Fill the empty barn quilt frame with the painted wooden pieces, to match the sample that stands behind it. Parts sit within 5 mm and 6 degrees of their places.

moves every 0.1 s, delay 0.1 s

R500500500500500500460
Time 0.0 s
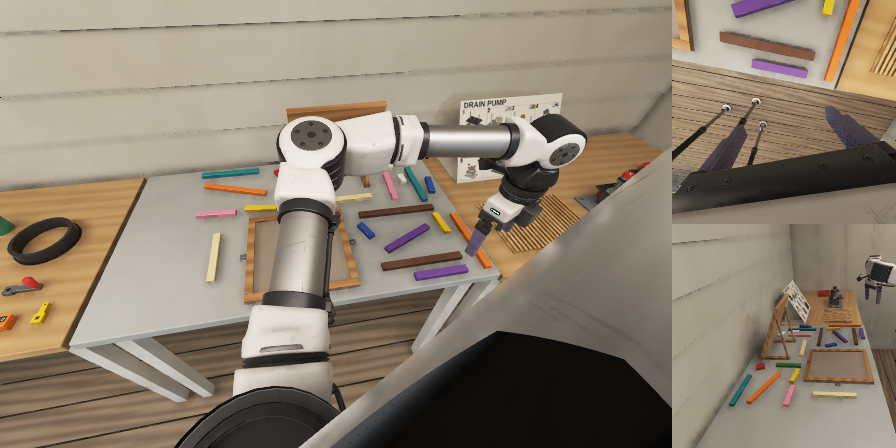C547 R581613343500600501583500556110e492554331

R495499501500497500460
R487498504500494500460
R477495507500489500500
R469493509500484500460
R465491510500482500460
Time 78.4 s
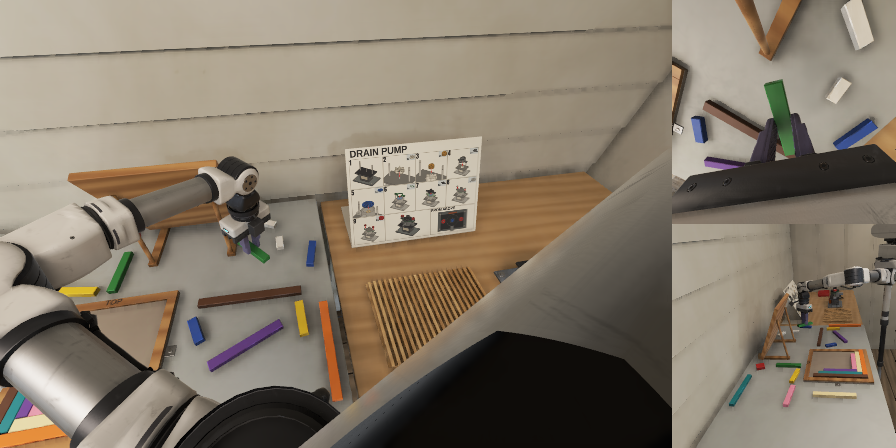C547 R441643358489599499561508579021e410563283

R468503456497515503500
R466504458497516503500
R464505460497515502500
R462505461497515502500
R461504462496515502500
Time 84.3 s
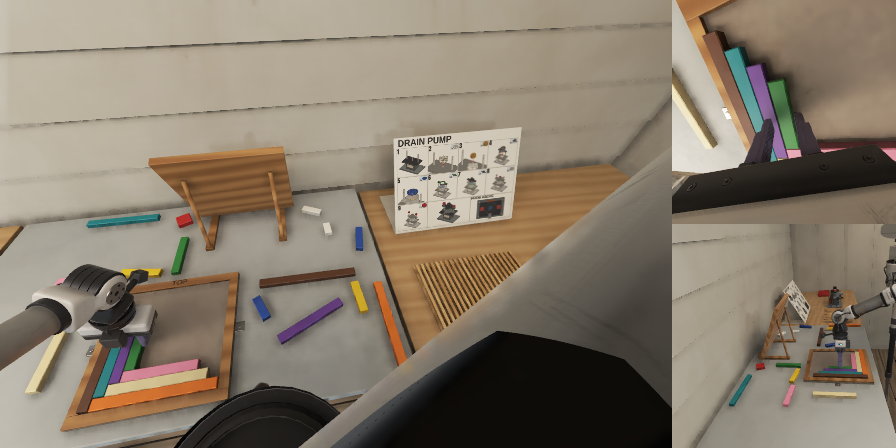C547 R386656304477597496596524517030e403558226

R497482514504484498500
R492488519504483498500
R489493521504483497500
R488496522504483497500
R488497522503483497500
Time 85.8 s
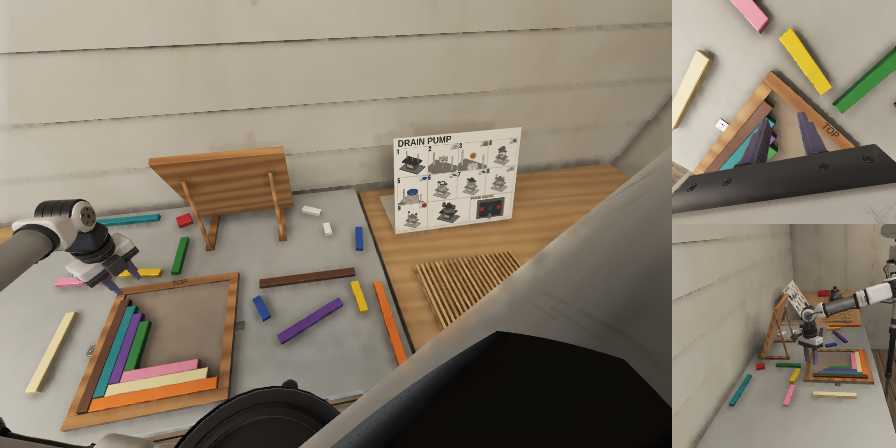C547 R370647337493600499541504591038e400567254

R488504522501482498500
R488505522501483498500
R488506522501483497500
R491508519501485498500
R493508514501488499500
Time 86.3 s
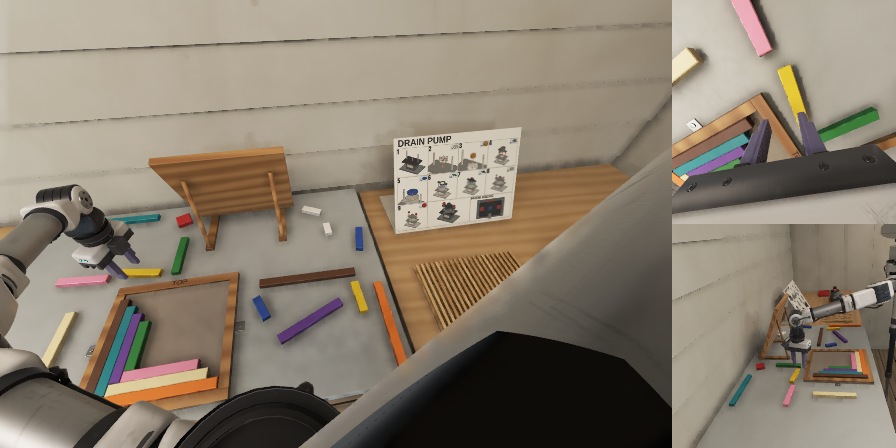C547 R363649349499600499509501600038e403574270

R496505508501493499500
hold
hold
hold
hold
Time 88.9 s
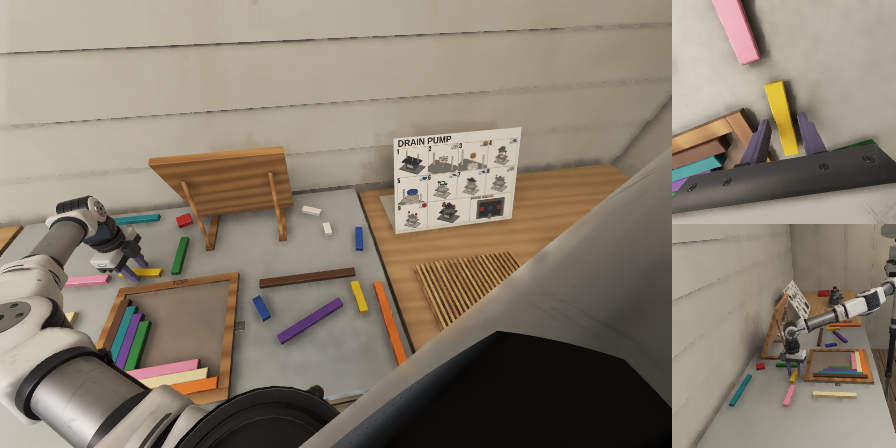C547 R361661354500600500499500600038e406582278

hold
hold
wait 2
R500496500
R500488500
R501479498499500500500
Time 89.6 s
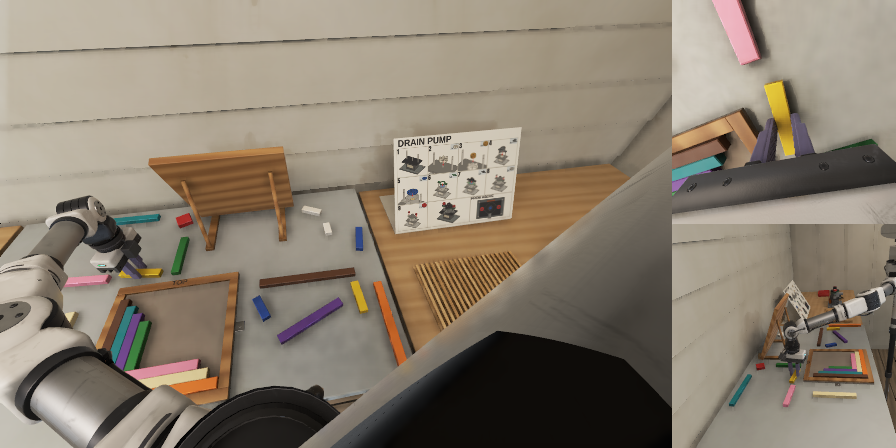C547 R361661354500600500499500600021e406582278

R505472494498499500500
R512471485497498500500
R521476472496497499500
R528484463495497499500
R530491460495497499500
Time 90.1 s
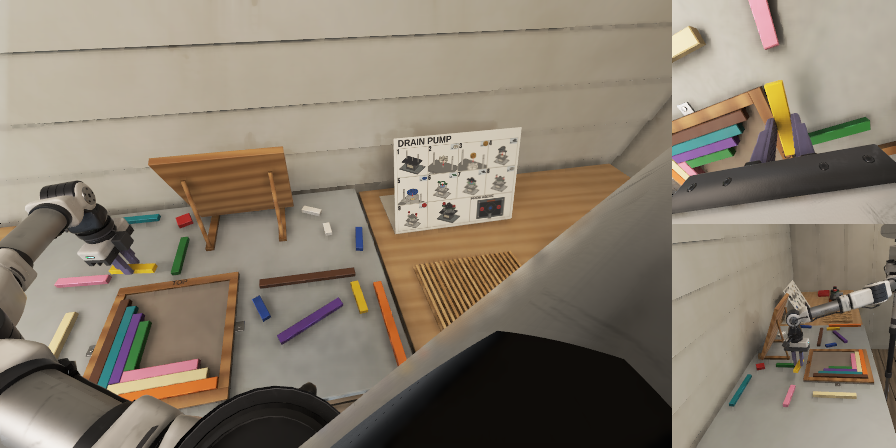C547 R367648347500600496496504600021e403572269

R531497460495497498500
R532500459495497498500
R532501459494497499500
R532501459494497499500
R532503459495497499500
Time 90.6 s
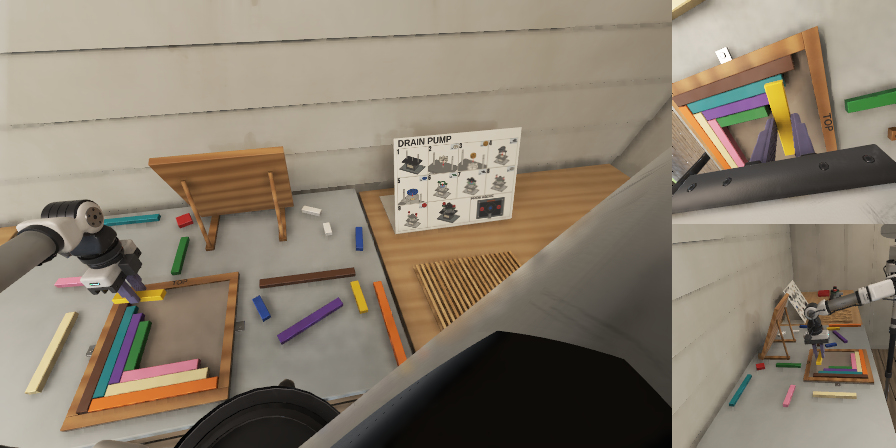C547 R384646325501599487490513599021e401562248

R532504460495497499500
R529505463495497499500
R526507467495497499500
R521508473496498499500
R515507481
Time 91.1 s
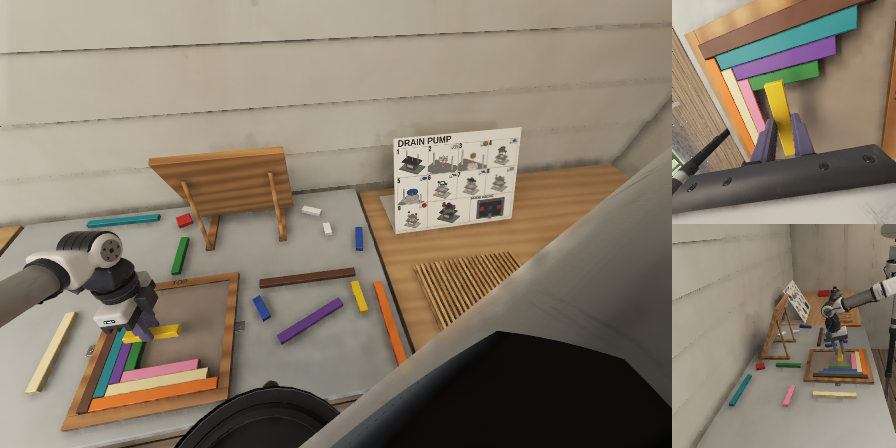C547 R400648305503598479485522596021e402557234

R509505489499499500500
R503503495499499500500
hold
hold
hold
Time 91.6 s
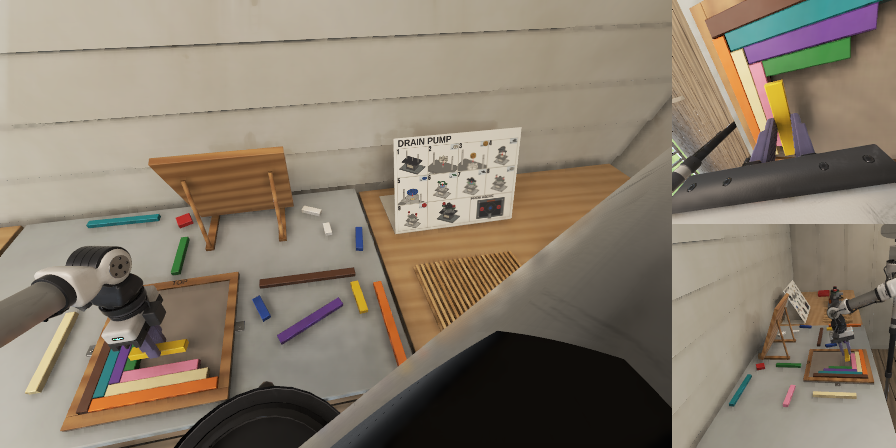C547 R404650299504597476484524596021e403557231

R502507501
R503514501
R501516501
R499514500
R498511497
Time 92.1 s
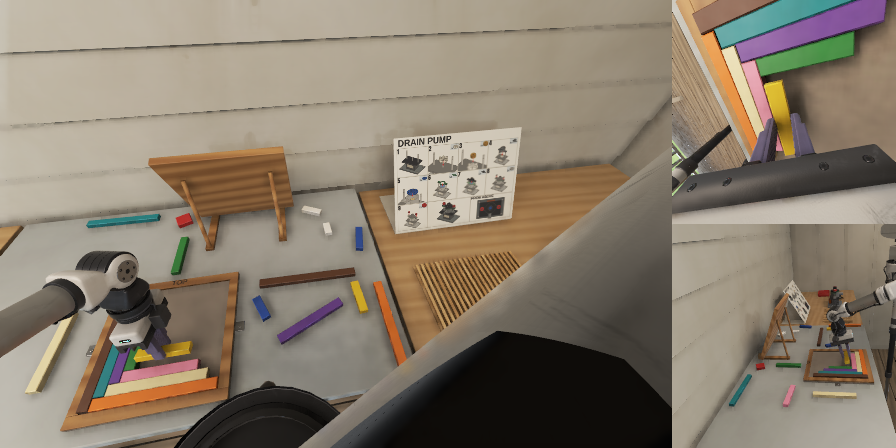C547 R405655299504597476484524596021e402559232

R497508495
R497505496
R498503498500500500510
R499501499500500500509
hold
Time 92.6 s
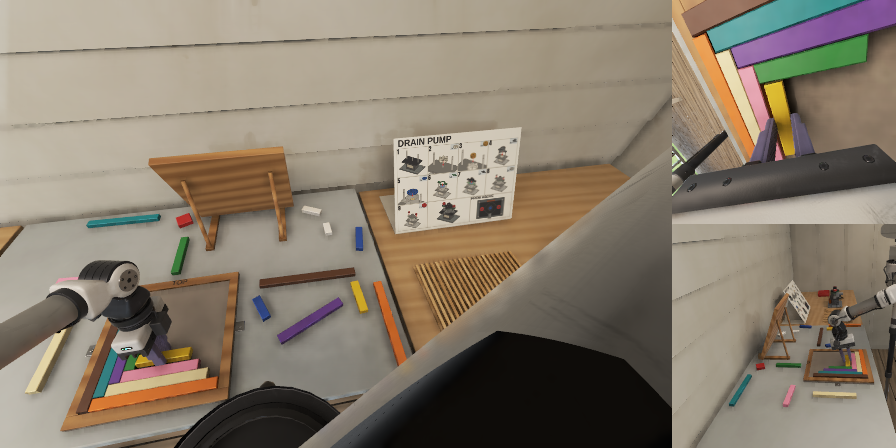C547 R404659298504597476484524596021e402561231

R500500500
hold
R500500497
R501500495
R501500495
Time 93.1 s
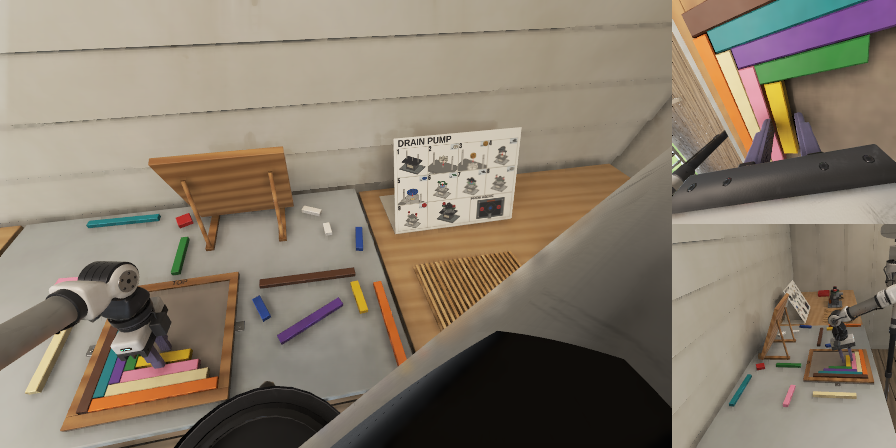C547 R404659297504597476484524596030e402561231

R501500496
hold
hold
hold
R500499501
R499498503
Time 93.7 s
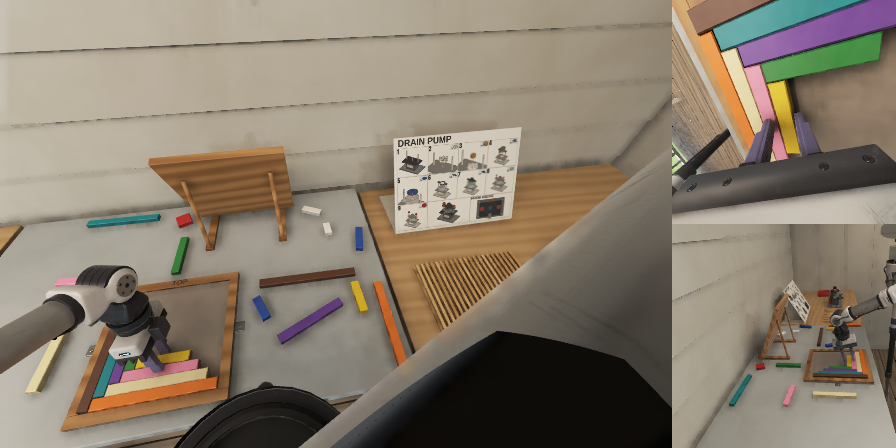C547 R404659295504597476484524596030e402561229

R499491504
R500484505500501500516
R505478509502507499500
R512475513504514497500
R519480515504518497500
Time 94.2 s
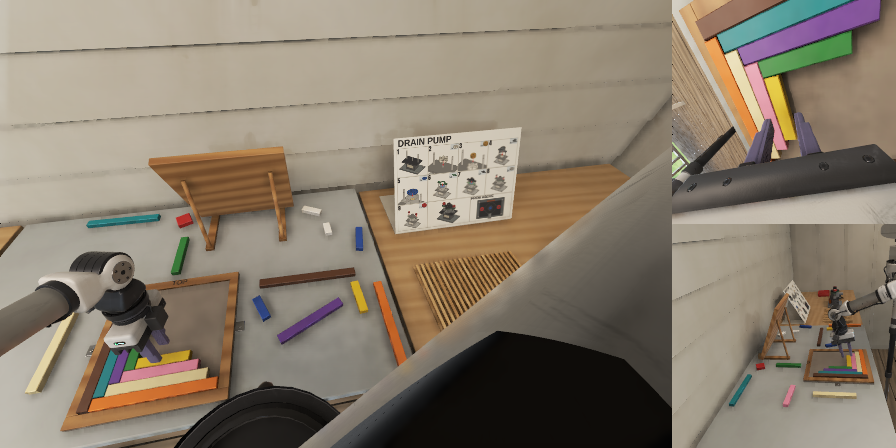C547 R405651299504597478491522597030e403558230

R526488517504518497500
R530495519505518497500
R530498519505518497500
R530500518504518498500
R531501518504518498500
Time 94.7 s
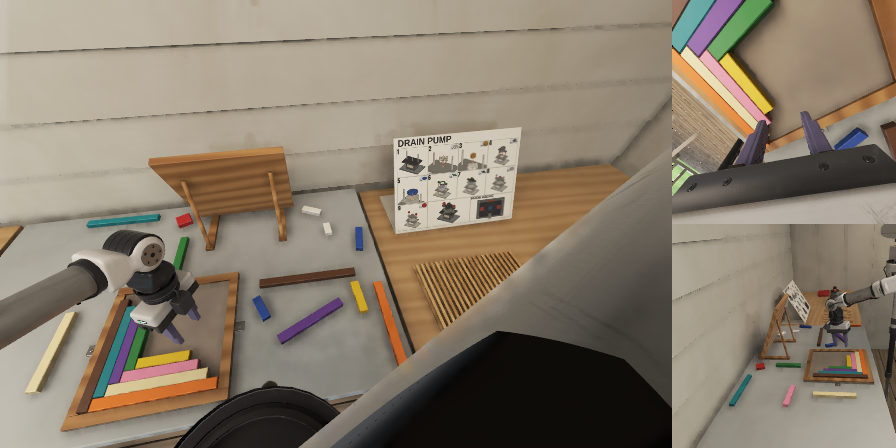C547 R420647309502599485526514596046e402556234

R531502518504518498500
R530503518505518498500
R530504518505519499500
R530505519504519499500
R530506519504518499500
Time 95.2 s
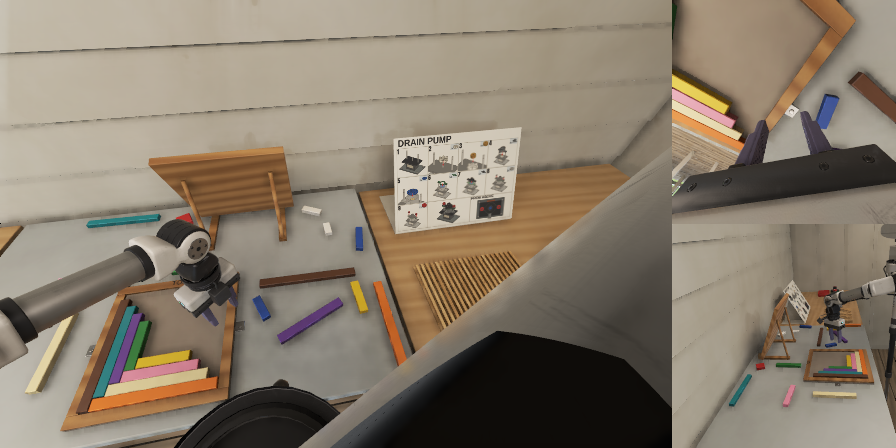C547 R437648319501600493558505581046e401559244

R528509518504518500500
R525515516504518500500
R522520514504517500500
R513521508503512500500
R505519503
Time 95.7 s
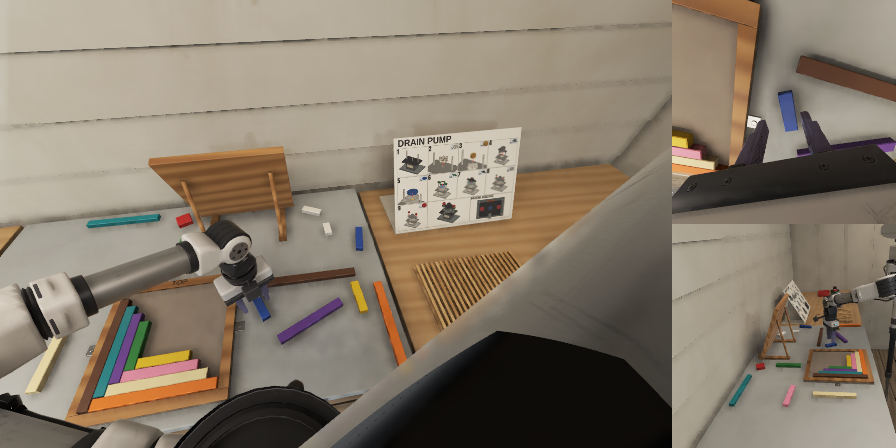C547 R450656327500600499581501558046e401565258

R500514500501501500500
R500509500
R500505500
hold
hold
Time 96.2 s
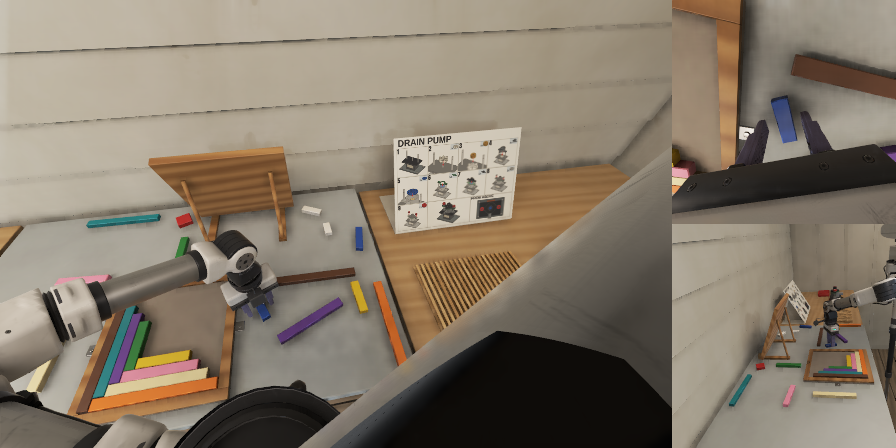C547 R451662328500600500583500556046e401569261

hold
R500500500500500500467
hold
hold
hold
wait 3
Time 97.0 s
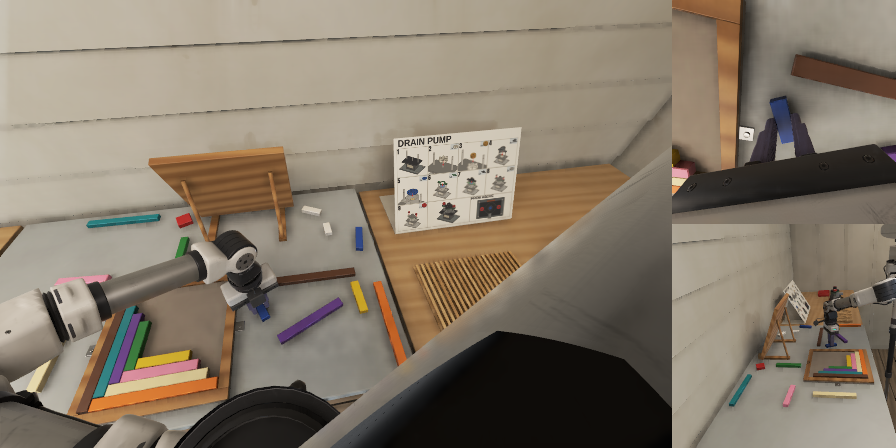C547 R451662328500600500583500556021e401569261

hold
R500495500
R500488500
R497479499500502501500
R492472497499504502500
R481471493499506503500
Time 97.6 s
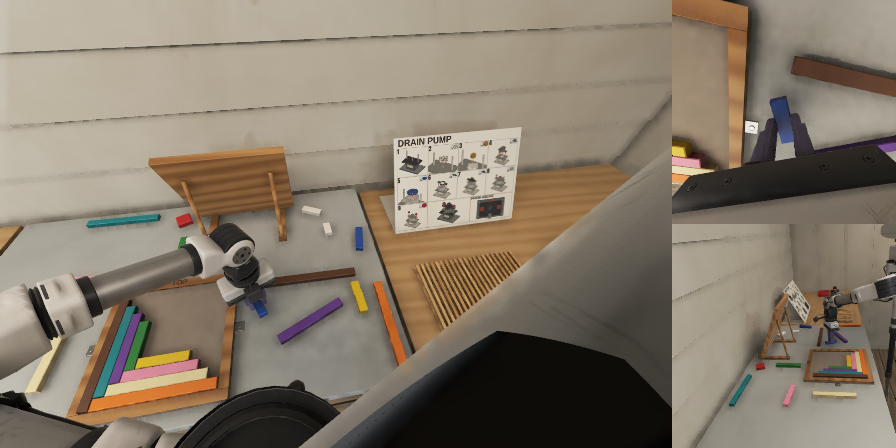C547 R450655327499600500584501555021e401566259

R466477488499508505500
R455485484498510505500
R451493483498510505500
R450498483498509506500
R450501483498509506500
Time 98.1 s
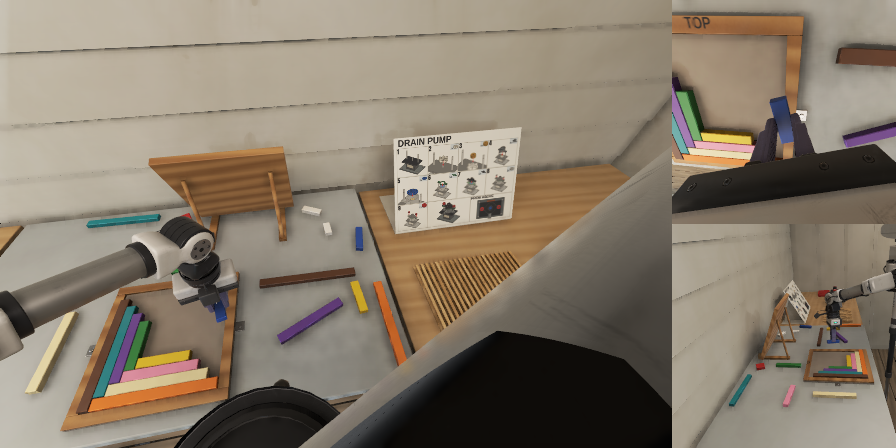C547 R429646320490600498591509540021e402556245

R450503483498510506500
R450504483498510506500
R454505483497509505500e502501480
R460506485498507505500
R468507489498506504500
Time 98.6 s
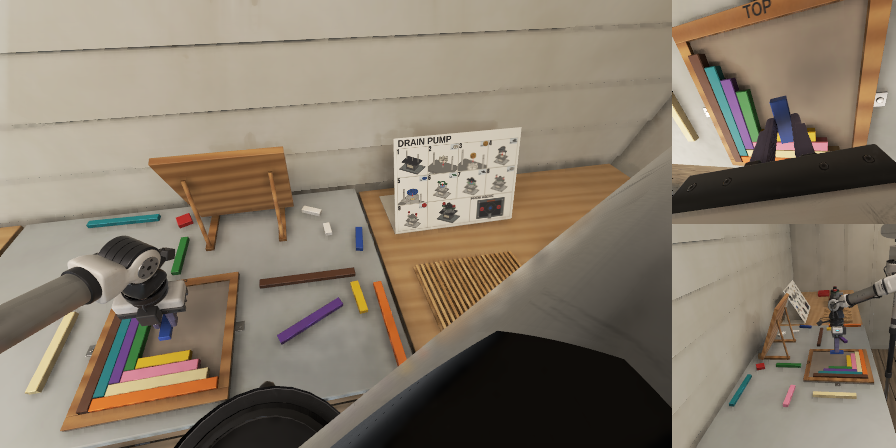C547 R403648311480598496595520523021e403554232

R477508493498505503500
R487506496499503502500
R494503498
hold
hold
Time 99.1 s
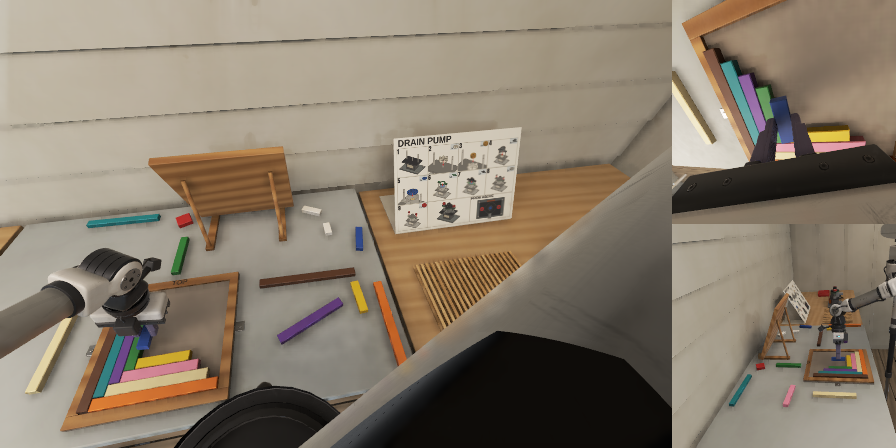C547 R394651308476597496596524516021e403555229

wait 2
R500506499
R499512499
R499514500
R499514499
R498511497
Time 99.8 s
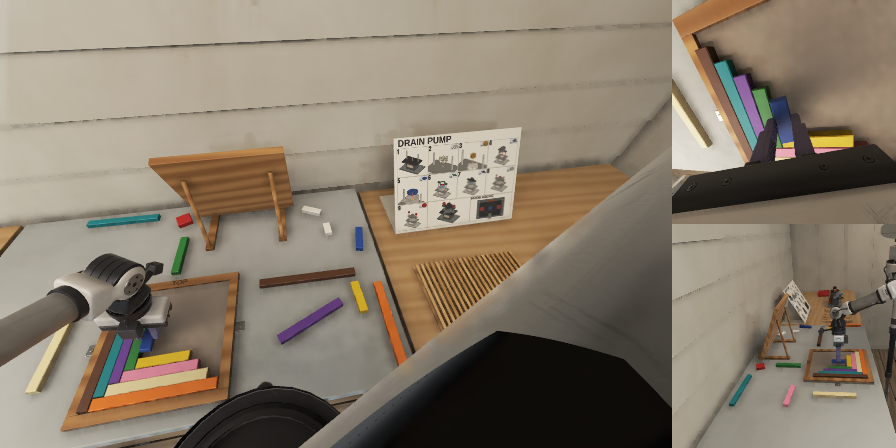C547 R393655307476597496596524517021e403557230

R497508495
R498505495
R499503497500500500510
R499502499500500500509
hold
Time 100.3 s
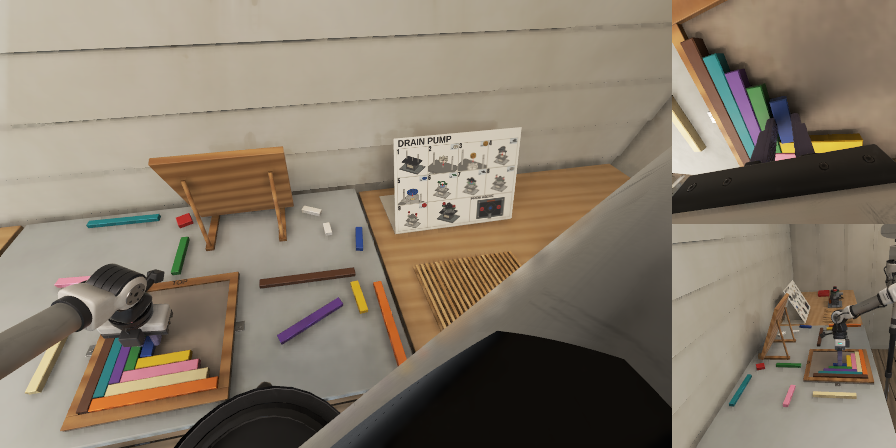C547 R392659305476597496596524516021e402559229

hold
hold
R497499500
R495499499
R495500499
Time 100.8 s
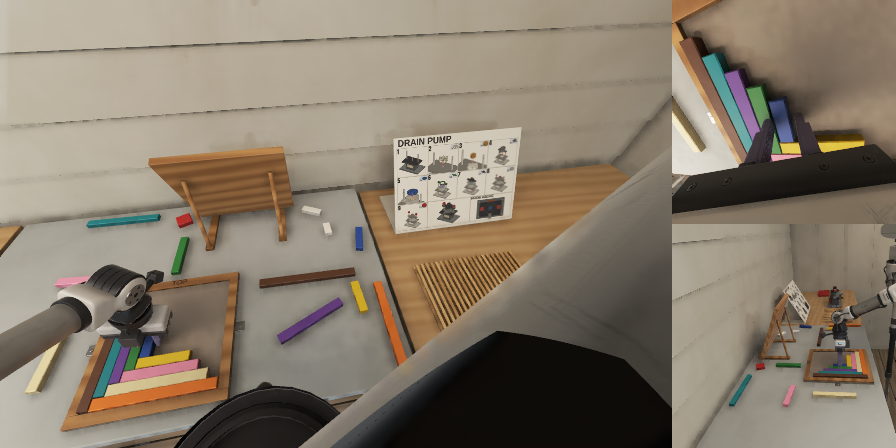C547 R392659305476597496596524516030e402560229

R496500500
R498500500
hold
hold
R501500500
R503498500
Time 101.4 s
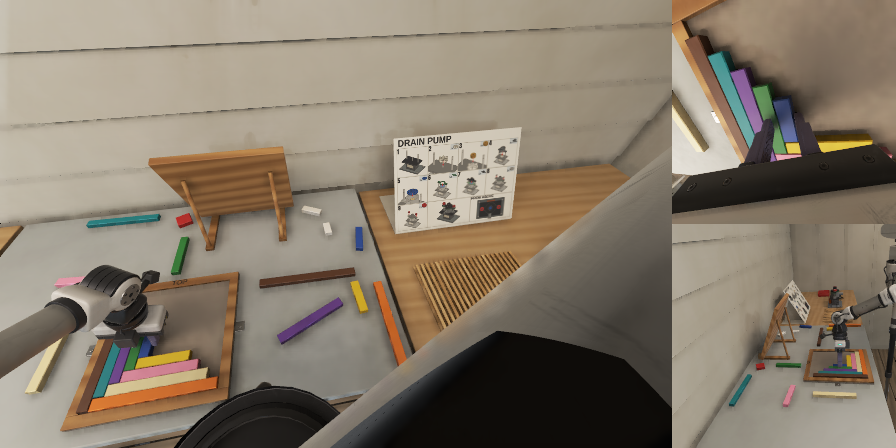C547 R390659305476597496596524517030e402560228

R504491501
R506484502500500500508
R513479508501496500500
R521477516503493500500
R530479525503491500500
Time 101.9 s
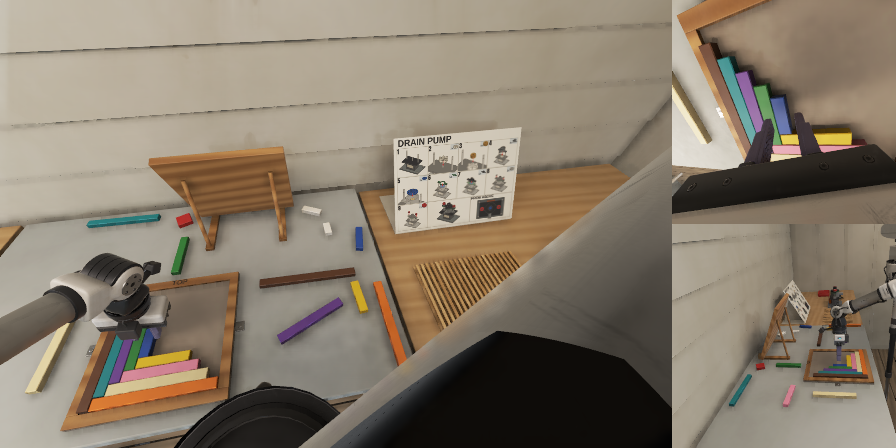C547 R395652308476597497595524521030e403556229

R536481531503489500500
R539485535504488500500e497500534
R539490536504488499500
R541494536503489499500
R541496536503489500500
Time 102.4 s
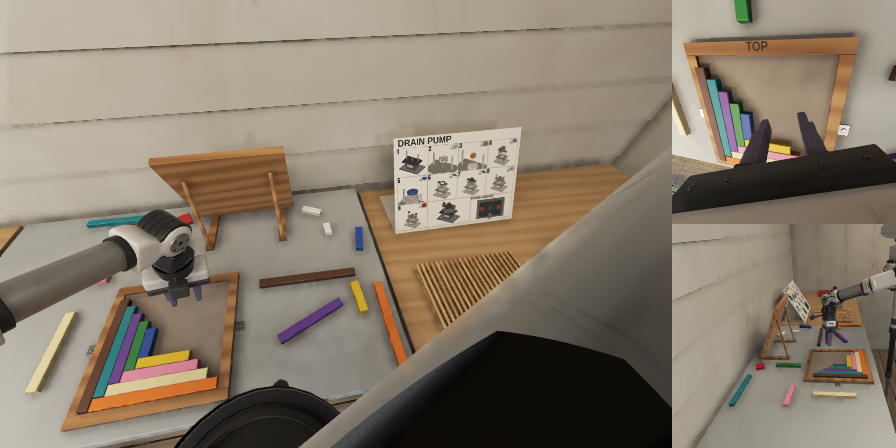C547 R415643326477597498588522542038e403554244

R541498535504489500500
R542500535504489499500
R543501534504489499500
R542501534504489499500
R542501534503489499500
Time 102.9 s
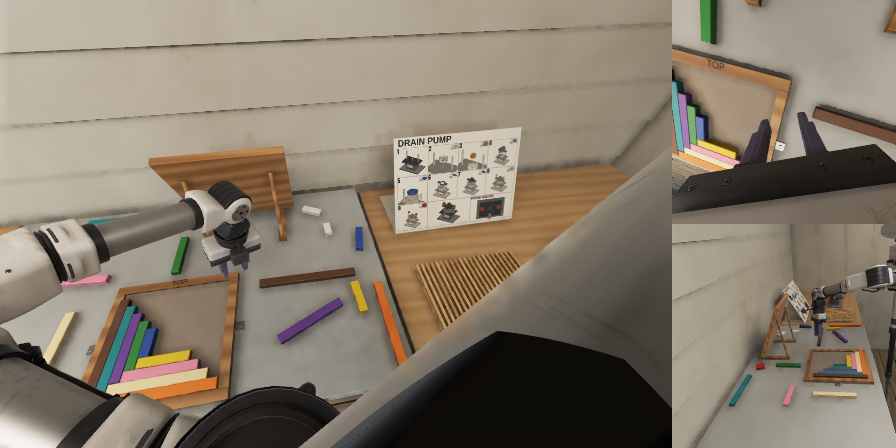C547 R438643345478597500578518561038e406556270

R542502534503490499500
R542503535504490500500
R542503536504489500500
R541503536503489499500
R540504537503490499500e528514539
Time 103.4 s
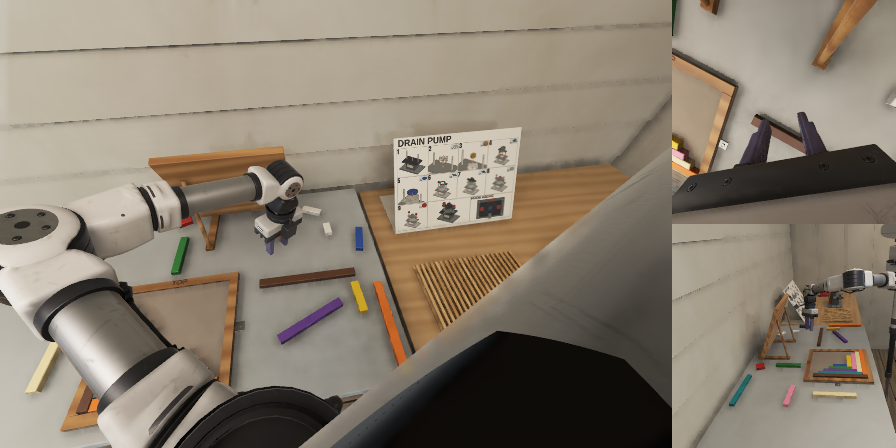C547 R461644364478598502563513576038e417561295

R537504539504490499500e530516537
R535505541504489499500e533514535
R531506544504489499500
R527507546504490499500
R518507550504490499500
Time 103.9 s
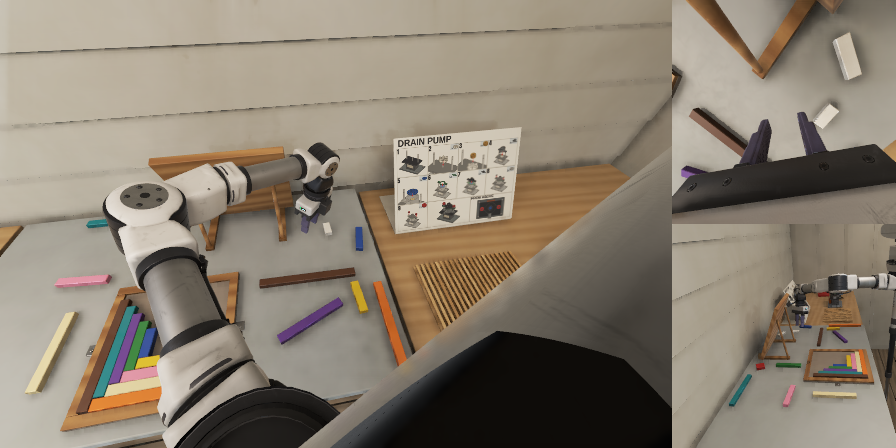C547 R480647387479598503547507588038e435568316

R510508551504489499500
R502508547504490500500
R496508540503492500500
R492506531503494499500
R492504522502496500500
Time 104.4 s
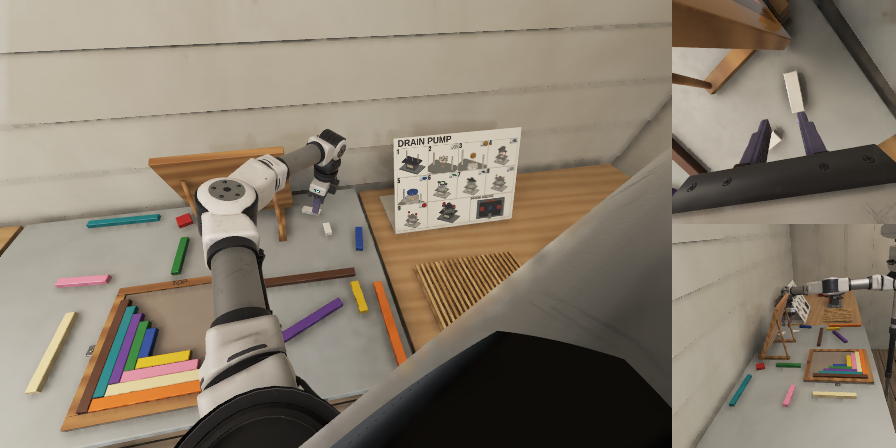C547 R483651411480598505530502595038e456576328

R495502511
R498500503501500500500
hold
hold
R499509502500502500500
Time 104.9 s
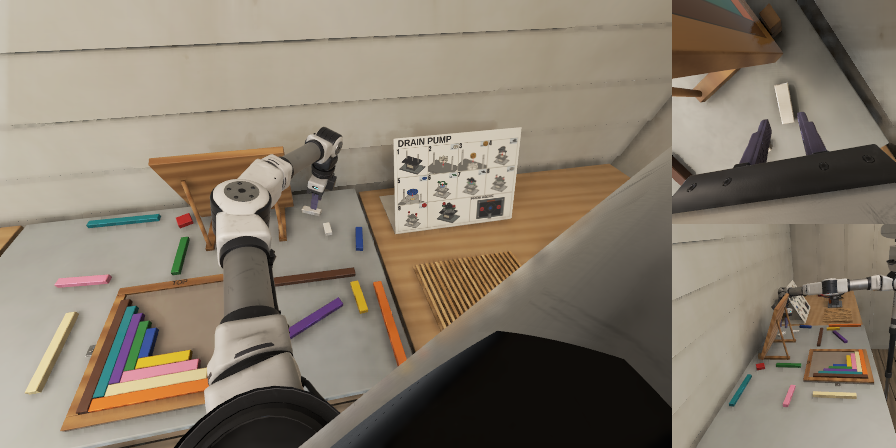C547 R482651415480598506527500596038e461579330

R498518503500503500500
R499520502500503500500
R500517500
R500512500
R500508500
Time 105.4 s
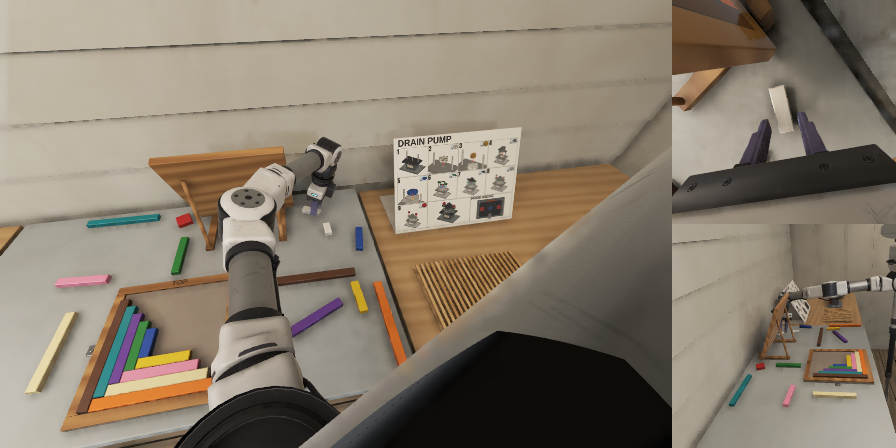C547 R481659416480598506531500595038e462583330

hold
hold
hold
R500500500500500500474
hold
hold
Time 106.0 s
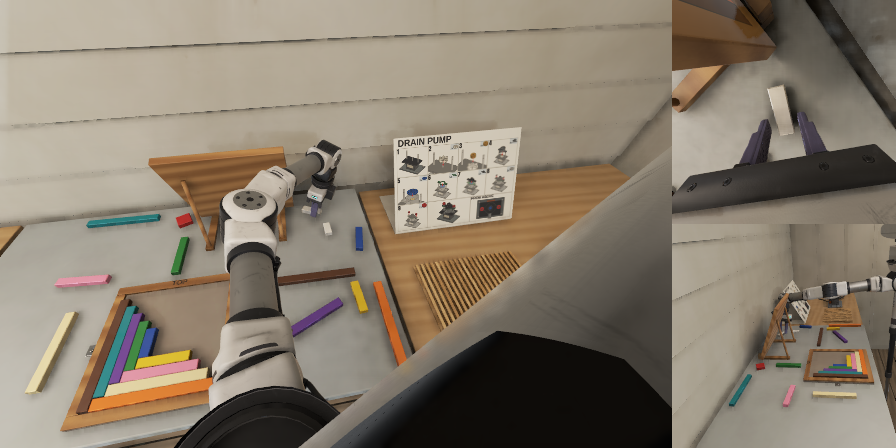C547 R481661416480598506531500595038e462584330

hold
hold
hold
R501496500
R502488499
R506480494500499500500
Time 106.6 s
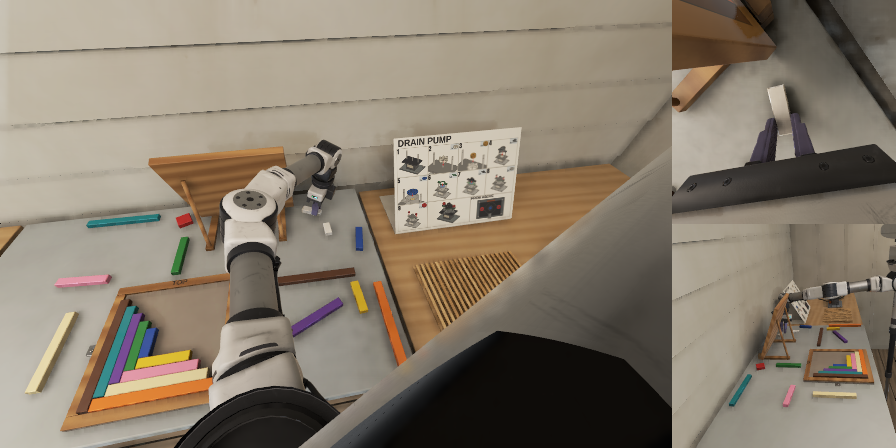C547 R481660416480598506531500595021e462584330

R511476486499497500500
R513473475498496500500
R513473464496495499500
R510475457496494499500
R506481452496494499500
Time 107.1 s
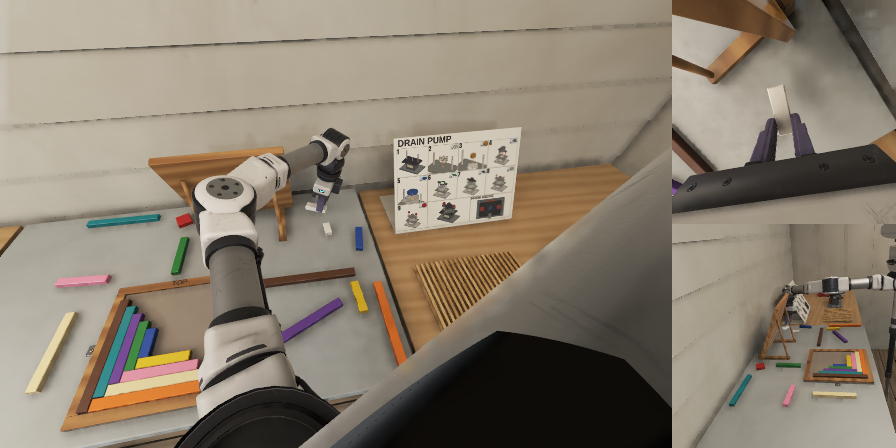C547 R487648406480598503526502597021e454574327

R502488448495494500500
R498493446495493500500
R495497447495493499500
R493500447495493499500
R492502447495494500500
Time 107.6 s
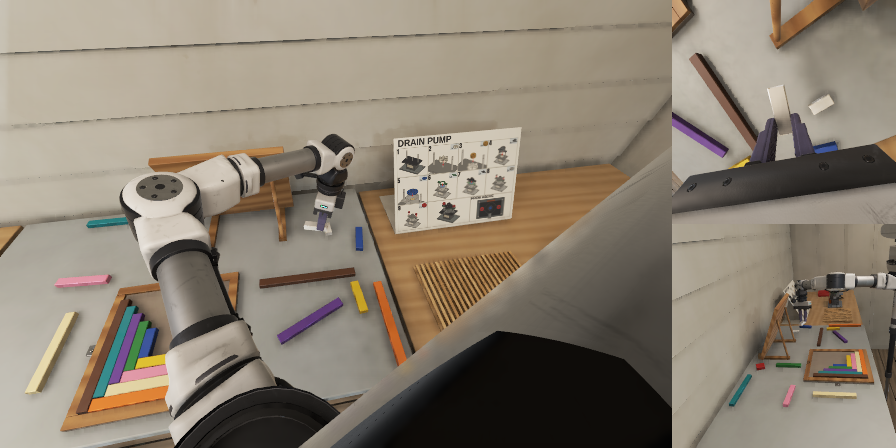C547 R488642378481598494514509599021e438567317

R492504446495494500500
R492505446495493500500
R492506447495493501500
R493507447495493501500
R493507447495493501500
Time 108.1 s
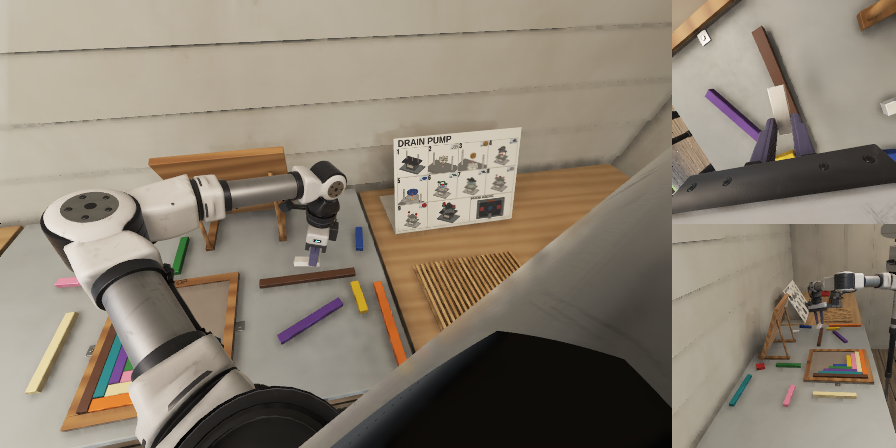C547 R484644349482597484502516599021e425564306

R493507447495493500500
R494508447495493500500
R495508451496493501500
R496508457496494501500
R497506466497496501500
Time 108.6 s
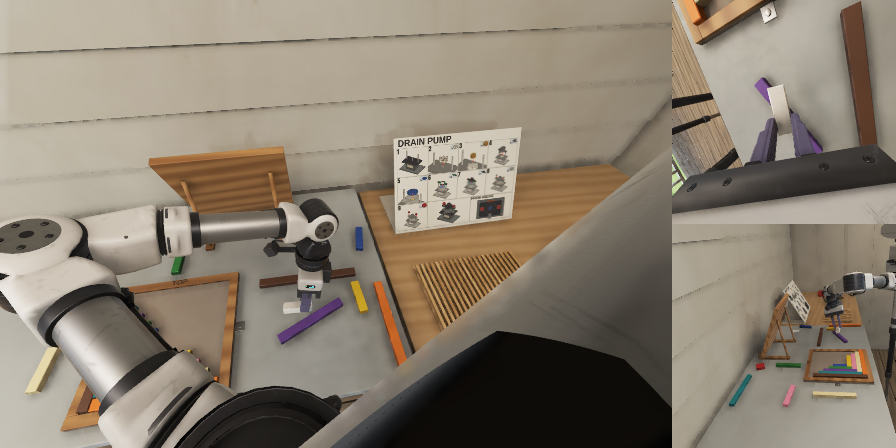C547 R480648320483595475489524596021e415564294

R497504474497497501500e492505489
R498502484e495504493
R500501493499499500500
hold
hold
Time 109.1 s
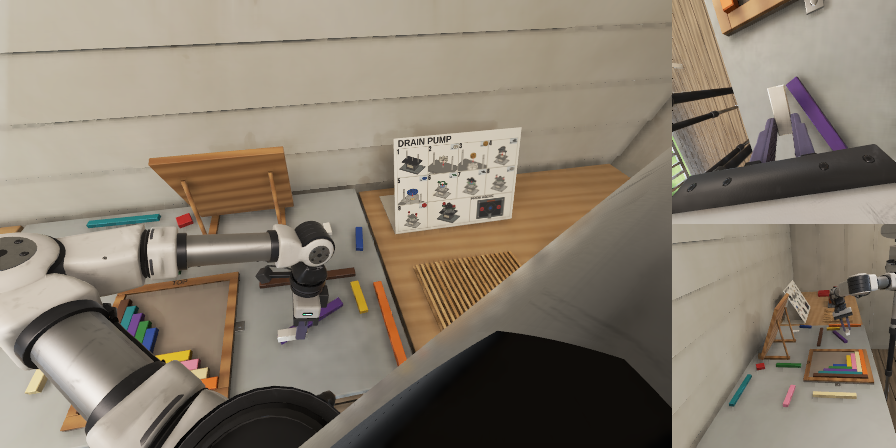C547 R479650308484594470484527595021e412565289

hold
B502503500
B505509500
B509515500
B513521500
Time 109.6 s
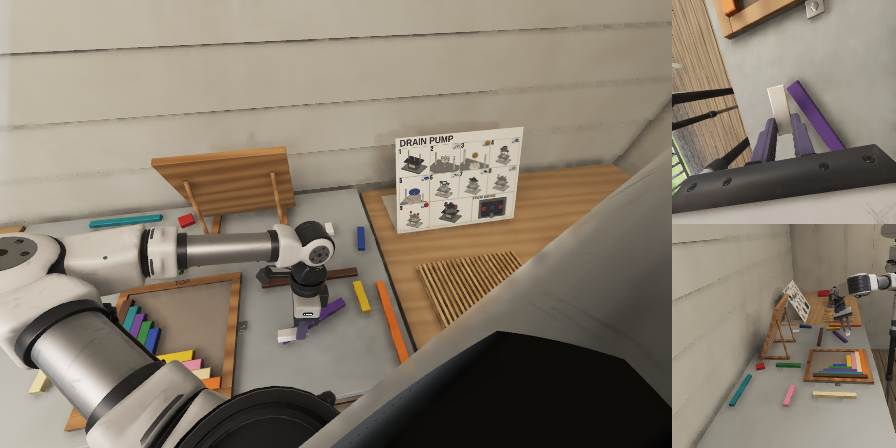C547 R479650308484594470484528595021e413565289

B516526500
B518530500
R499500500 B520533501
B523537501
B524539500
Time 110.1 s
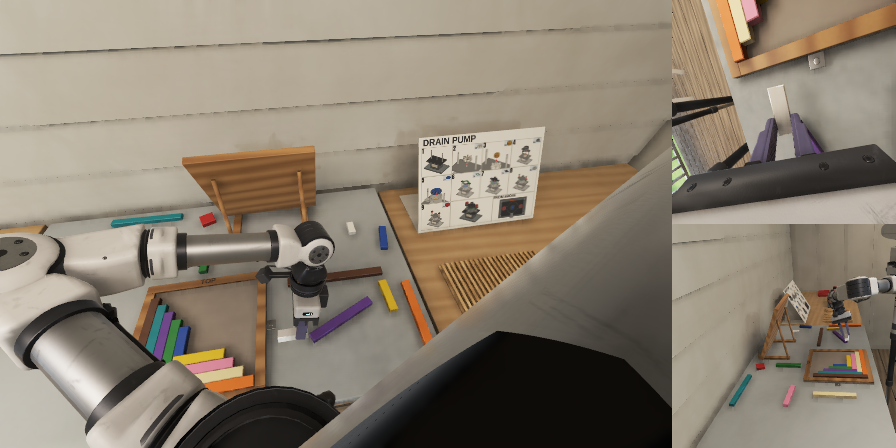C547 R479650308484594470484528595021e414565289

B525541500
B525541500
B525541500
B524539500
B523537501
